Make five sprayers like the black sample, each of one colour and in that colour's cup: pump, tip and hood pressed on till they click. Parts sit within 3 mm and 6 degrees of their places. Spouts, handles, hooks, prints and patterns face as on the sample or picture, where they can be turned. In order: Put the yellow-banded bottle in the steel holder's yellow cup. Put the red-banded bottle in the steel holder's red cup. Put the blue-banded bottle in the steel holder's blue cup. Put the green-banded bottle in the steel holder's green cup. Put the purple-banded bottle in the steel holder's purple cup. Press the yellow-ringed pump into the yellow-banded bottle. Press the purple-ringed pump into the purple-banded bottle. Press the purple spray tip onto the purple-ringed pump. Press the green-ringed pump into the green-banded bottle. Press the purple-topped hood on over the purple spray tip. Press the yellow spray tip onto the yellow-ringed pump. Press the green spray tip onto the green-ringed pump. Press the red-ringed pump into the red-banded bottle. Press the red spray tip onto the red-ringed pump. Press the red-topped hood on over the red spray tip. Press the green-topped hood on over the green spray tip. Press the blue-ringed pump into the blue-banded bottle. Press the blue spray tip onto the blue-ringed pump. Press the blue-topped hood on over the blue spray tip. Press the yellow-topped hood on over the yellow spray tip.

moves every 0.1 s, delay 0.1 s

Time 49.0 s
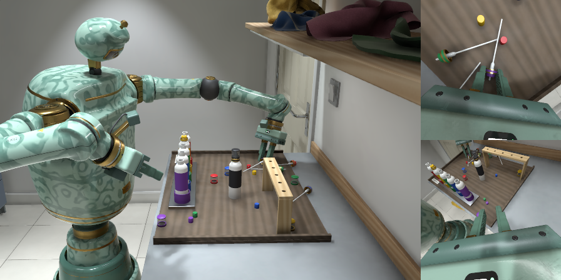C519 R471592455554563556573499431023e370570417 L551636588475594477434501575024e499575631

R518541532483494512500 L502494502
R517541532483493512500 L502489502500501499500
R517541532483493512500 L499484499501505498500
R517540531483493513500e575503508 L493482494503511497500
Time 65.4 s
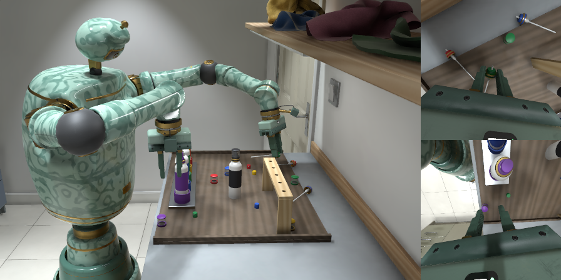C519 R475609491500600502598500518034e438556426 L559619565520597485441500419024e499557628

R488539482499481500500e483514488 L469474492487530491500
R490526488499487500500 L465475492487530493500
R493515493500493500500 L462476493487530495500
R497507497 L460478495487530497500
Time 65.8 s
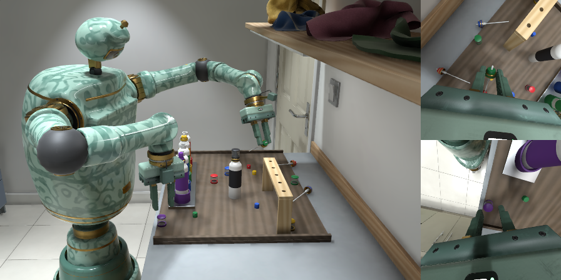C519 R469628482499600500587500550034e431563421 L545606561521587455409500458024e492558645

L458478494487530499500
L458478493487530500500
L457479492486530502500
L457480491485530504500
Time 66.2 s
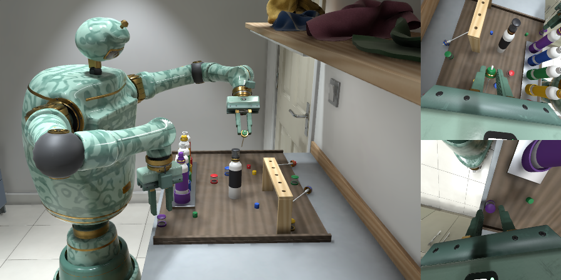C519 R468630481499600501586500551034e430564420 L527596558500575434400501501024e487562654

L458480489484530505500
L458480488483529507500e508508490
L458480487484529510500
L459480487485528511500
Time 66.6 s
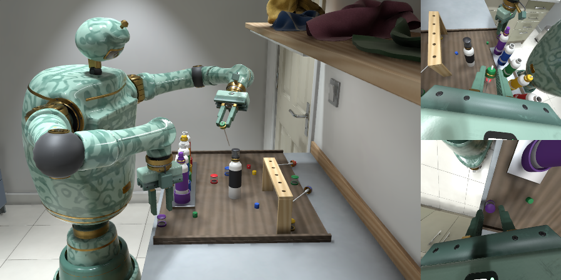C519 R468630481499600500586500551034e430564420 L508588554464558427410501544024e488566654

L461481487485528513500
L461481487486528515500
L463482487488526516500
L467484488490524515500
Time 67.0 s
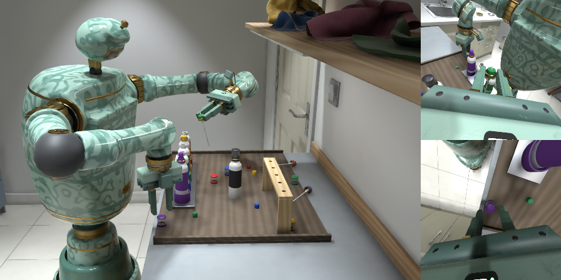C519 R468630481499600500586500551034e430564420 L491579548427533441437500578024e495572643

L473487490492520514500
L483491494495513510500
L491495497497507505500
L496498499
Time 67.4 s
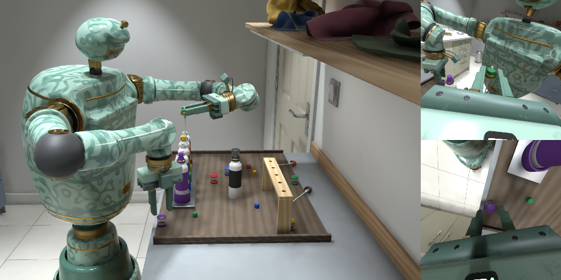C519 R469630481499600500586500551034e430564420 L480574544408512462462501592024e500578630

L498499500
hold
hold
hold
